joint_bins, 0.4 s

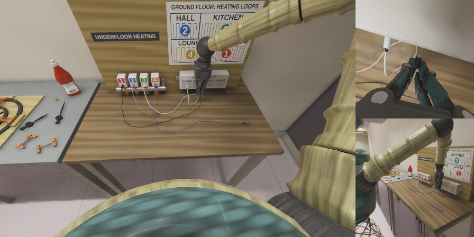R joints 134 36 29 105 -59 -56 50, 735 -281 88, 0 0 -100, -18 -98 0, 12. Torso joints 599. Base. Head -12 49. Camera 126 -17 594, 64 -14 -76, -22 -98 0

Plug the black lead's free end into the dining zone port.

125 126 129 123 130 127 125 1 128 128 128 128 128 128
